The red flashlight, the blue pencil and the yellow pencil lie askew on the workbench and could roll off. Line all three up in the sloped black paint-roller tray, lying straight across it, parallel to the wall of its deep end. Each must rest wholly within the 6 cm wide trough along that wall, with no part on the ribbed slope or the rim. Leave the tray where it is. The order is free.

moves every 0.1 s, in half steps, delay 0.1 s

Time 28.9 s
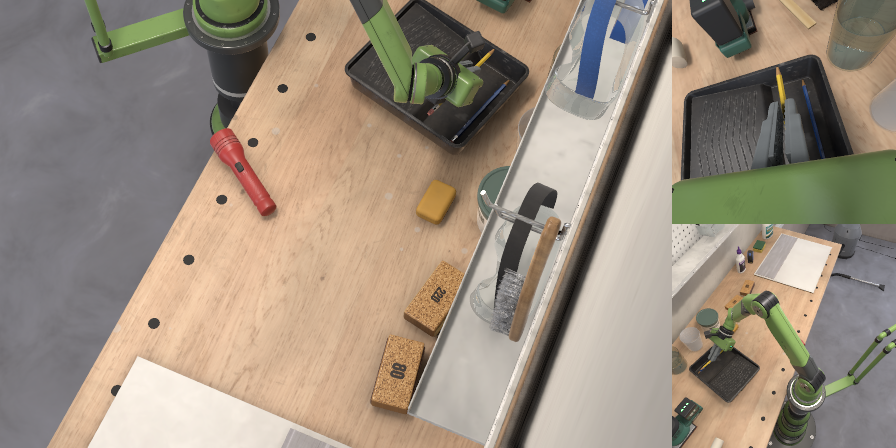C563 R556888519549566557576500434006

hold
hold
hold
R500512500
R500522500
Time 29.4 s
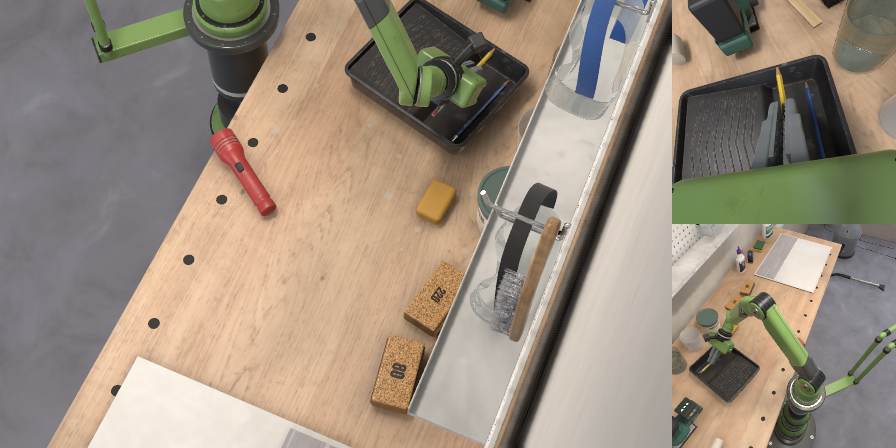C563 R557890520548566558577500436006

R500534500
R500538500499502502500
R499542502
R499540502
R499538502
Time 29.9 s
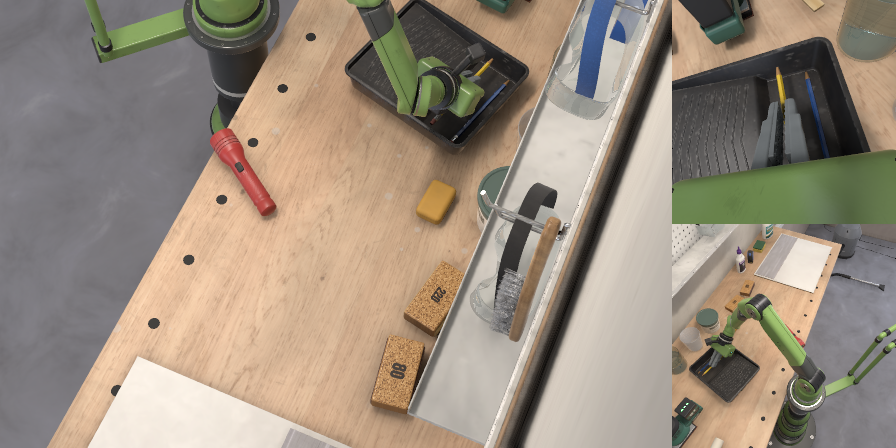C563 R556899520548566557576501435006

R500532500
R500526500
R501518498
hold
R500502500
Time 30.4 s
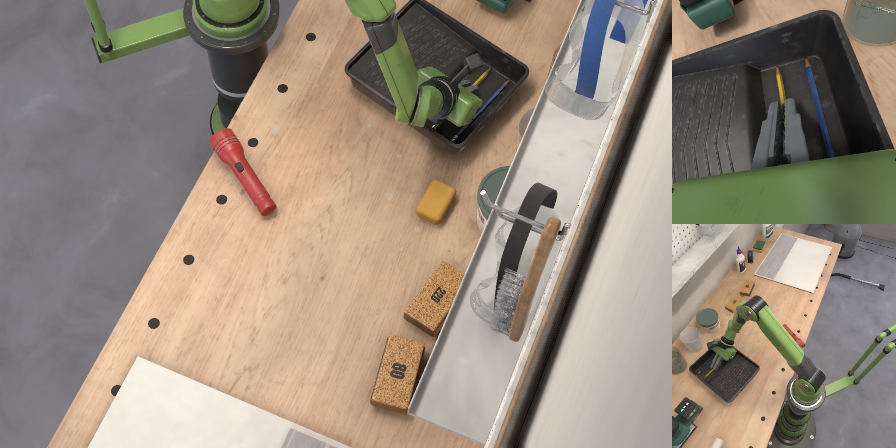C563 R557905520548566557576500435006

hold
hold
R498502499500500500510
R498502499500500500508
hold
